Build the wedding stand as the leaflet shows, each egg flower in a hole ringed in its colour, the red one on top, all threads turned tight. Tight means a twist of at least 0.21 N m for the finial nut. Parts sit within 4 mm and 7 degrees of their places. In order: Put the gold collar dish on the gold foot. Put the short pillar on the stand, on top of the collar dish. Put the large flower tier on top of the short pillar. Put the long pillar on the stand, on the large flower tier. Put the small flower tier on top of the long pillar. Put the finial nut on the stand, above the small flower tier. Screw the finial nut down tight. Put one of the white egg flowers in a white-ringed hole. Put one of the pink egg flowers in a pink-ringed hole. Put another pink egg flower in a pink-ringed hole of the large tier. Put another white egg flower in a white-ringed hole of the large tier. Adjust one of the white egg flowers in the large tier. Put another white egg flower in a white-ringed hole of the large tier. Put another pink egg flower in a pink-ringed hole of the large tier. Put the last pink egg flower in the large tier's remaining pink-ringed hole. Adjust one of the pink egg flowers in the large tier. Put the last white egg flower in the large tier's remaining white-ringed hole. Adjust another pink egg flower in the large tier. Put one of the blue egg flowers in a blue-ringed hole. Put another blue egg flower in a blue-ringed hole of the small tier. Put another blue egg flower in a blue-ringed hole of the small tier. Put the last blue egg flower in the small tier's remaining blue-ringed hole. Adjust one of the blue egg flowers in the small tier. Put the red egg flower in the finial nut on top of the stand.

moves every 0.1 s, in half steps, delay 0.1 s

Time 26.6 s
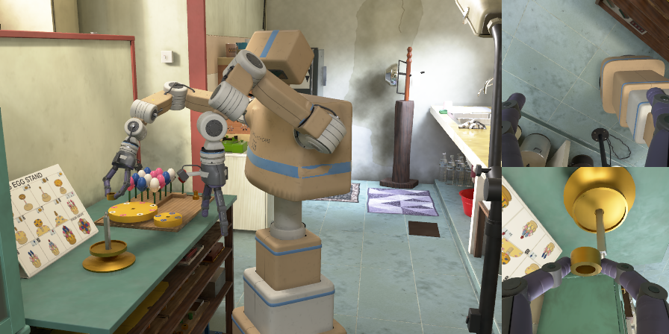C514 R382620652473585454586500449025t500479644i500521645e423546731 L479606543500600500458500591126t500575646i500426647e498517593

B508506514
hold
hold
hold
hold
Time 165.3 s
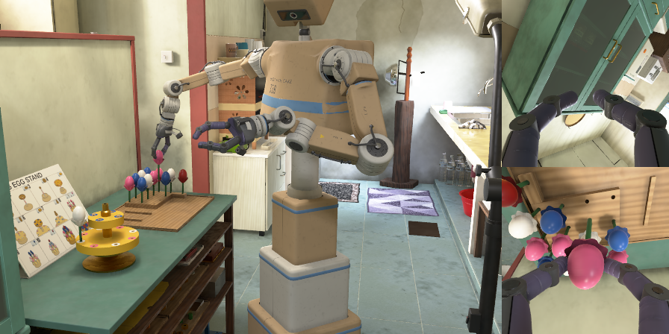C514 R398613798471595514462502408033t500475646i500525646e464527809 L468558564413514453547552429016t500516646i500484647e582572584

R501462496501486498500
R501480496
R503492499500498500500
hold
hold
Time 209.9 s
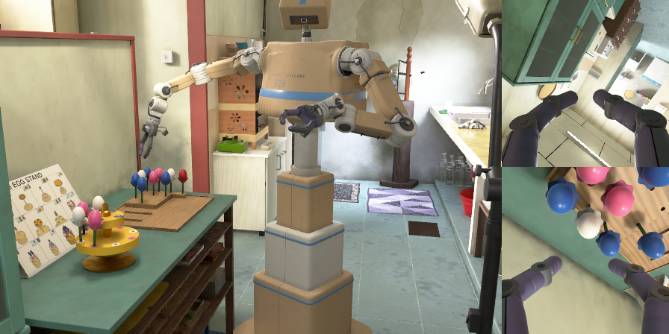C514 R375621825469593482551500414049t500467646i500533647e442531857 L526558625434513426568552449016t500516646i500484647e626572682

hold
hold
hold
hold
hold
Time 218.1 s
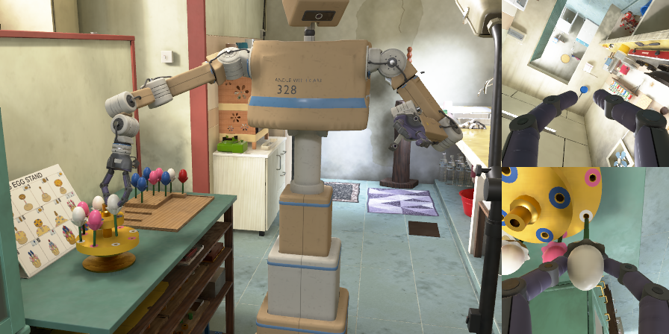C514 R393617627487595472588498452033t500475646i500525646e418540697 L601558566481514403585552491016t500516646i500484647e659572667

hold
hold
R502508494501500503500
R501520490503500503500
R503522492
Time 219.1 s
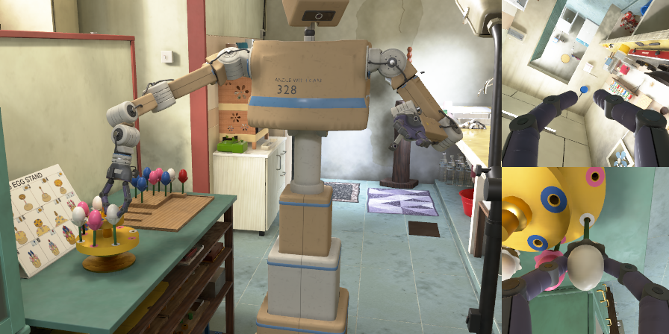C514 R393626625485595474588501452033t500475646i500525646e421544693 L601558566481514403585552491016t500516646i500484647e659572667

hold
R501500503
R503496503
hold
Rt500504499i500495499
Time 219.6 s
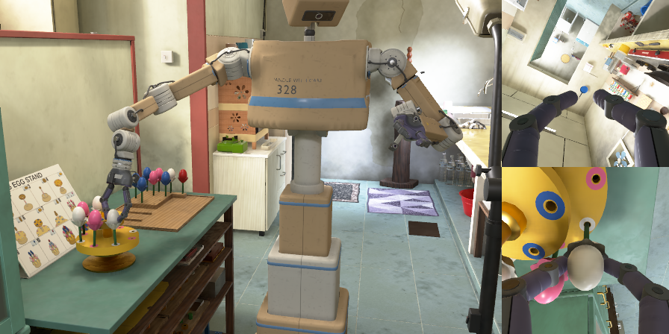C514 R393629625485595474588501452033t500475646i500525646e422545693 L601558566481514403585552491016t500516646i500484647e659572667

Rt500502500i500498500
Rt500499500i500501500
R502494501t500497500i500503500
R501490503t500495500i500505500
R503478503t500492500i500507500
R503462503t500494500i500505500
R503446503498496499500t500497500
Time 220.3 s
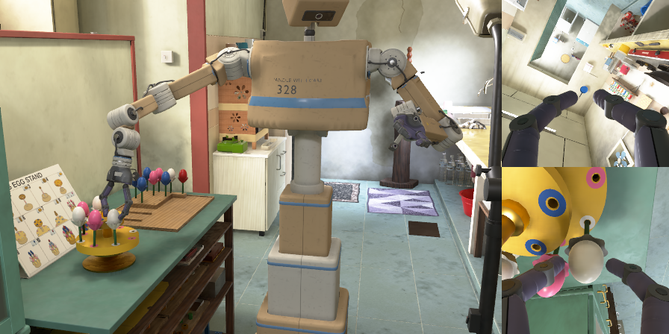C514 R393625625484595473588501452048t500467646i500532647e420543694 L601558566481514403585552491016t500516646i500484647e659572667

R504440506498492499500
R508450509497490501500
R508466509497492501500
R506482506
hold
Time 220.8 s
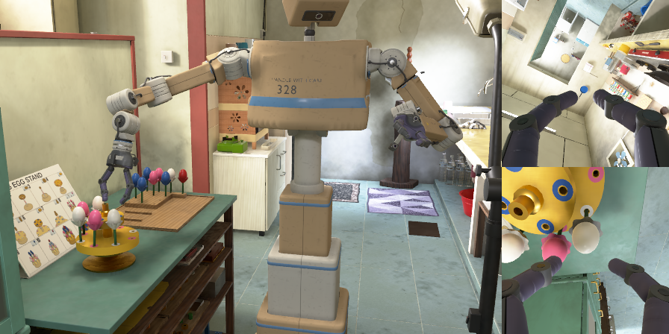C514 R394614627485594471591501458050t500466646i500533647e417539699 L601558566481514403585552491016t500516646i500484647e659572667

hold
hold
hold
B496498494
B489495483
B481491471
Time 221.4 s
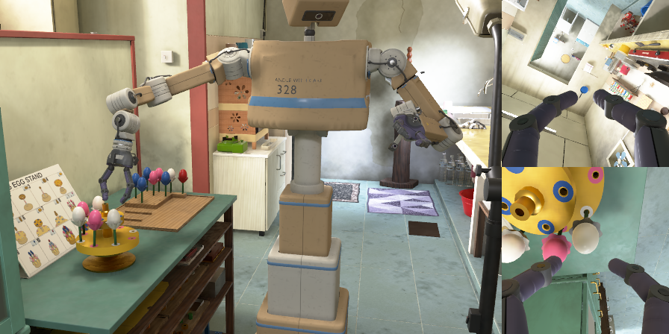C514 R393614629485595471590501456050t500466646i500533647e416539704 L599559566480514403585552490016t500516646i500484647e657572667

B473487459
B465485448
B460483440
B454481432
R504496501 B451479428
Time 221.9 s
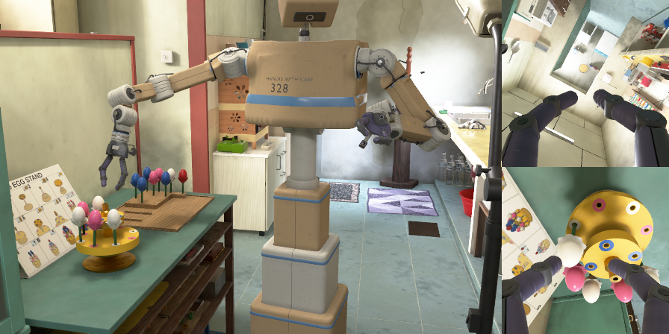C514 R377614680480595474580501440050t500466646i500533647e415539753 L569558580462514408581552474016t500516646i500484647e644572668

B449478424
B449479424
B449479425
B451480428
B454481431
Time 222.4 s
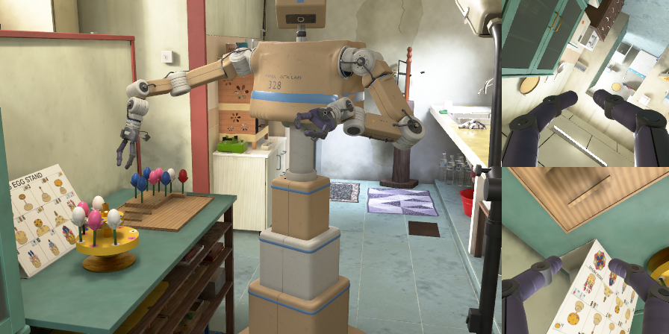C514 R373614760474595481560500420050t500466646i500533647e429539819 L528559610438514423571552452016t500516646i500484647e625572673

B461483441
B465484448
B473488460
B481492471
B489495483
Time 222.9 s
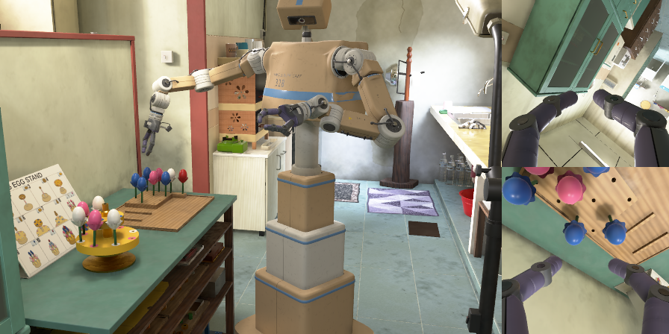C514 R384614814470594486544500410050t500466646i500533647e448539856 L507558637424513436560552439016t500516646i500484647e614572679

hold
hold
hold
hold
hold
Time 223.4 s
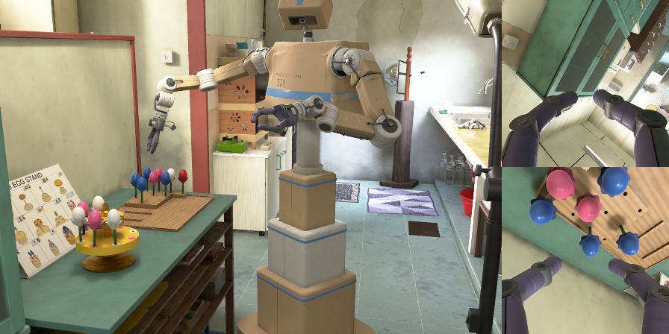C514 R385614818470595487542501409050t500466646i500533647e449539859 L505559639423514438559552438016t500516646i500484647e614572679

hold
hold
hold
R506516502499496502500
R509536503499494502500
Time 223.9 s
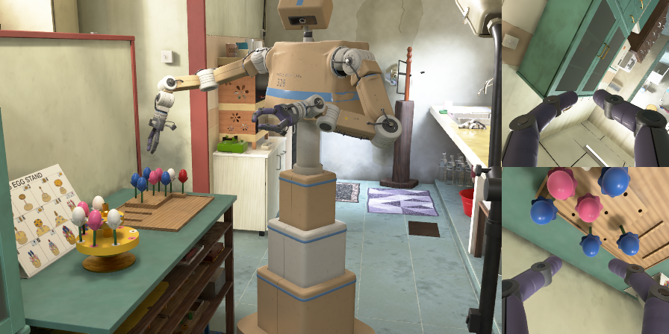C514 R385614818470594486542500409050t500466646i500533647e449540859 L505558639423514438559552438016t500516646i500484647e614572679

R513552506497492503500
R513560506496488505500
R511552506499490504500
R509536503499494504500
R506516500
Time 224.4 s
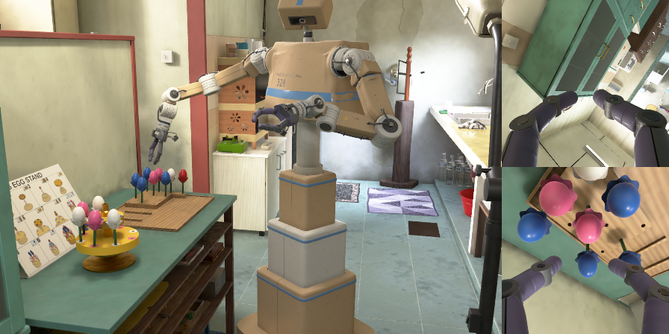C514 R387629819469594483550500413050t500466646i500533647e452545860 L505558639423514438559552438016t500516646i500484647e614572679

R504502499499498502500
hold
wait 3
R504496501
hold
R504496501
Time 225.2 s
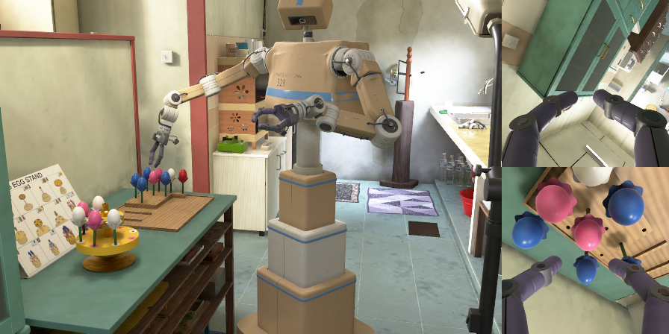C514 R387630820468593482551500414050t500466646i500533647e452546861 L505558639423514438559552438016t500516646i500484647e614572679

hold
hold
R501516496
R502536494
R502546494
R503544499500500500500
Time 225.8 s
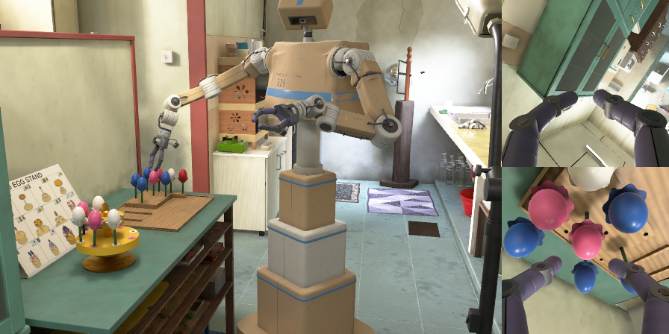C514 R387637819469593482551500414050t500466646i500533647e453549857 L505558639423514438559552438016t500516646i500484647e614572679

R503538499
R502530501
R504518499
hold
hold
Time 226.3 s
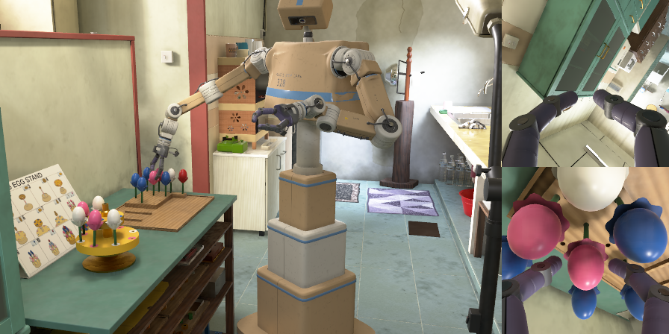C514 R387645818469593481551500414050t500466646i500533647e453552852 L505558639423514438559552438016t500516646i500484647e614572679

hold
R502496501t500506500i500494500
Rt500512500i500488500
Rt500513500i500488500
Rt500502500i500498500
Rt500503498i500494498
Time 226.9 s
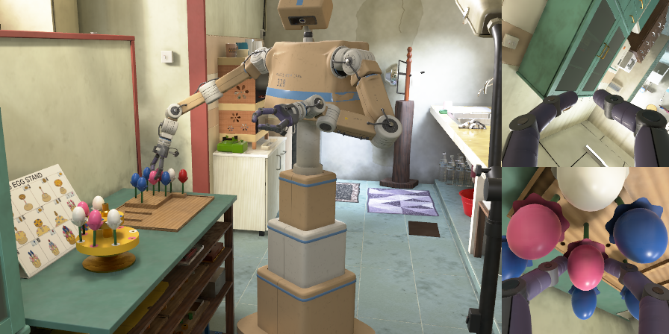C514 R387645818469593482551500414034t500475647i500526647e453552852 L505558639423514438559552438016t500516646i500484647e614572679

Rt500504498i500491497
R504494501t500507498i500490497
R504474501
R504452501
R503426499
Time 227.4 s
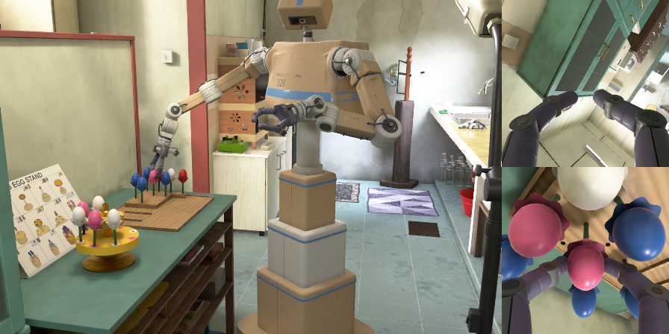C514 R387641819469593482551500414033t500475646i500525646e453550856 L505558639423514438559552438016t500516646i500484647e614572679

R503406499501500498500
R501394496
R499390489501498498500
R498398482501498496500
R498410480
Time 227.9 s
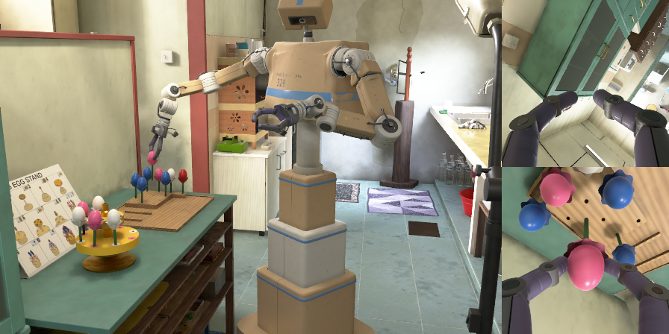C514 R387616817469593482551501414033t500475646i500525646e450539861 L505558639423514438559552438016t500516646i500484647e614572679

R498430482
R499454489
R502476494
R503488497
hold
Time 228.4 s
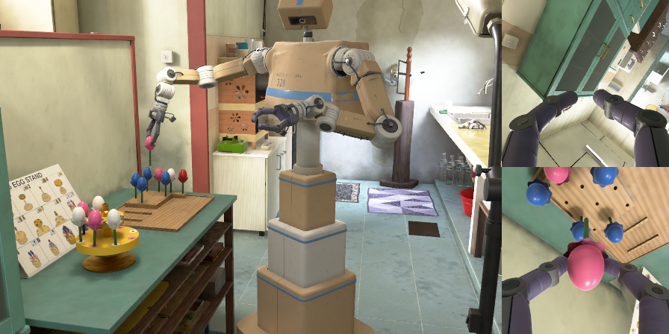C514 R386603814471594482551500414033t500475646i500525646e448535859 L505558639423514438559552438016t500516646i500484647e614572679

hold
hold
B504502506
B511506517
B518511529
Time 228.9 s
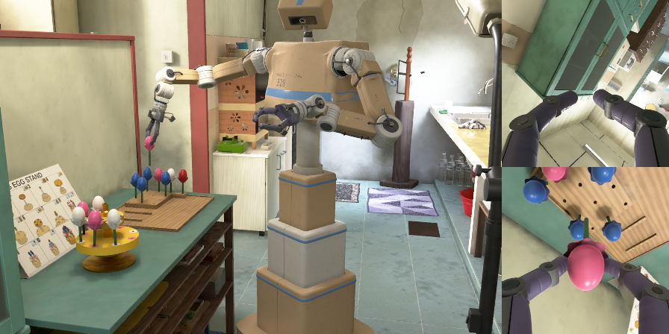C514 R384603808471594481554500416033t500475646i500525646e445535854 L508558637424513436560552440016t500516646i500484647e615572678

B525516540
B531520550
B535522557
B539525562
B540526565
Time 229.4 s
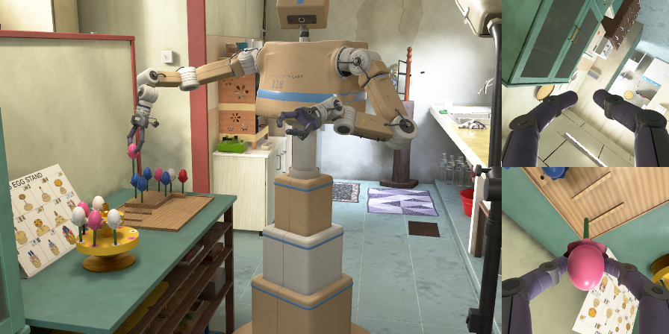C514 R376604754475594477569500427033t500475646i500525646e427535811 L530558609438514423571552452016t500516646i500484647e628572671

B540526566
B539525563
B536523558
B532520552
B526516542
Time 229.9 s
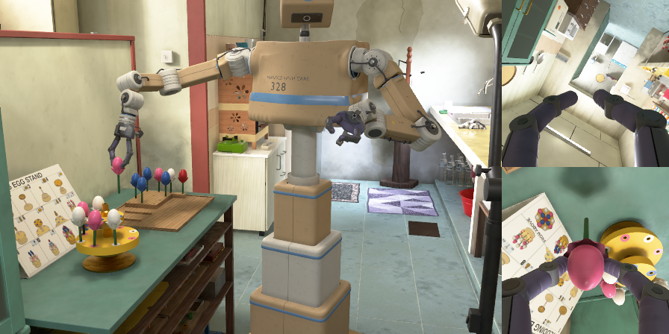C514 R380603691481594472583500445033t500475646i500525646e417535759 L563559584457514411580552470016t500516646i500484647e644572667

B520513532
B513508520
hold
hold
hold
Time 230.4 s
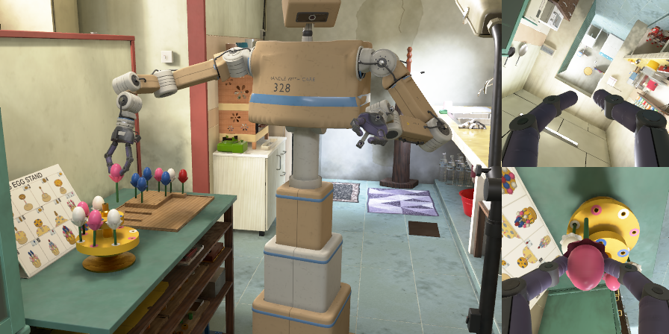C514 R384603673483594471587500450033t500475646i500525646e416535743 L574558578463514408581552475016t500516646i500484647e649572666

hold
hold
hold
hold
R503496503
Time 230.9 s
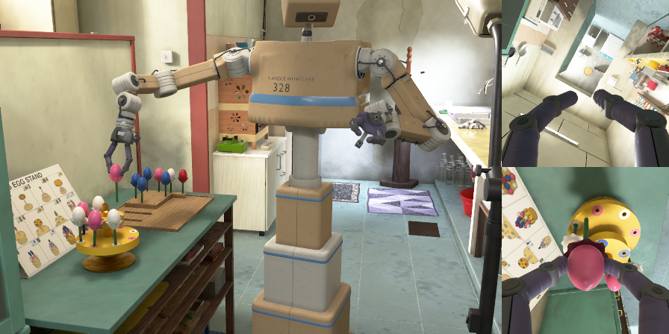C514 R384603673483594470587500450033t500475646i500525646e416535743 L573559578463514408582552475016t500516646i500484647e648572666

hold
hold
R505512491
R509530480503498499500
R512546470
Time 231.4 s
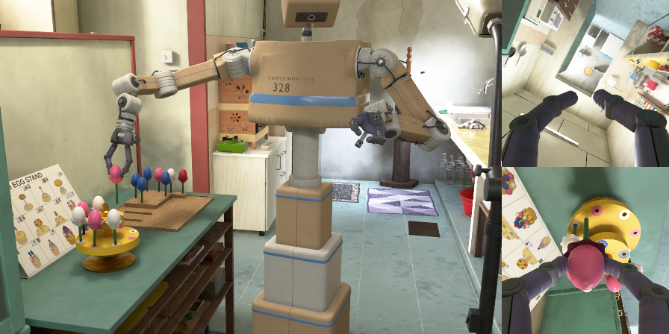C514 R384607671484594471587500451033t500475646i500525646e417537740 L573558578463514408582552475016t500516646i500484647e648572666

R512550466503498499500
R512544472503498499500
R508528482
R504512493500500500500
hold
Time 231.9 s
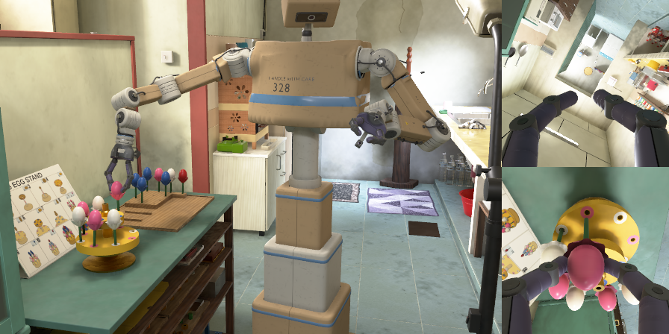C514 R386617665486595473588499452033t500475646i500525646e421540731 L573558578463514408582552475016t500516646i500484647e649572666

hold
hold
R504508501
R504518501502500501500
R504522501
R504520501
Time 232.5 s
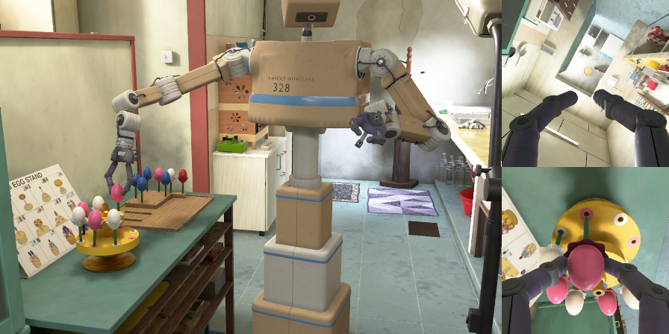C514 R386620664486595473588500452033t500475646i500525646e422541729 L573558578463514408582552475016t500516646i500484647e649572666

R503522503
R503522503
R504522501
R503520503
R503510503
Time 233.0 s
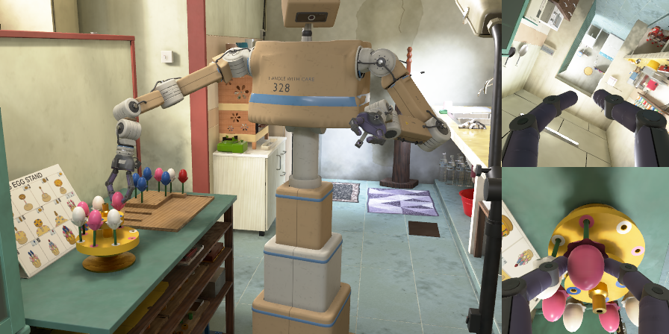C514 R386627664486595473588500452033t500475646i500525646e424544727 L573558578463514408582552475016t500516646i500484647e649572666

hold
hold
hold
Rt500505499i500493499
Rt500502500i500498500
R504494501t500499500i500501500
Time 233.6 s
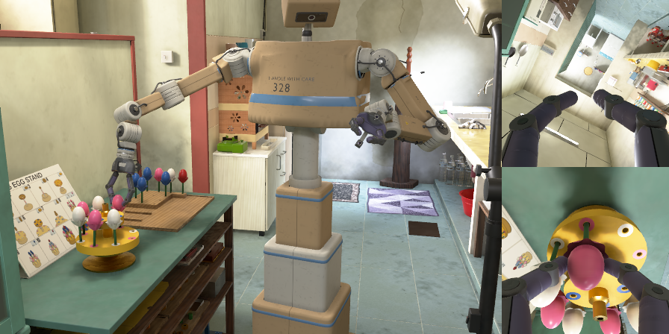C514 R386628665485595473588500452034t500475646i500526647e424544727 L573558578463514408582552475016t500516646i500484647e649572666

R504490501t500497500i500503500
R501470503t500495500i500505500
R504454508t500492500i500507500
R516454527497508501500t500494500i500505500
R531468551497516501500
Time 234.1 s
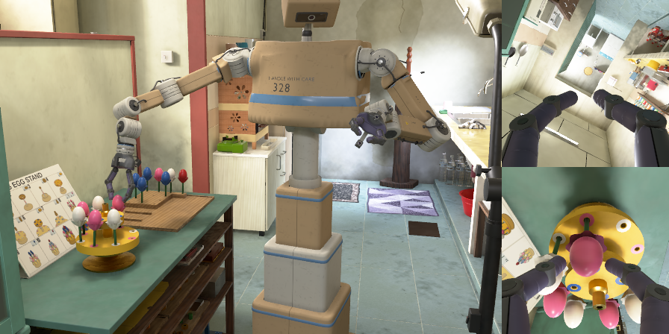C514 R387622665485595473587500451046t500468646i500531647e421543734 L573558578463514408582552475016t500516646i500484647e649572666

R536494580495520502500
R530522593495522502500
R494538574496524501500
R454542541496524501500
R445532517497518501500
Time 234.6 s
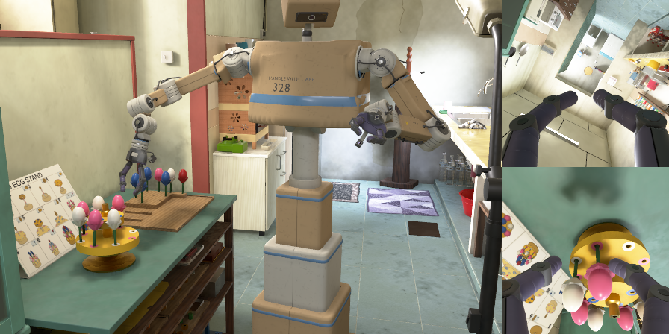C514 R389626684477594473575500434050t500466646i500533647e419545753 L573558579463513408581552475016t500516646i500484647e648572666

R460518505499510502500
R481506500
hold
hold
hold
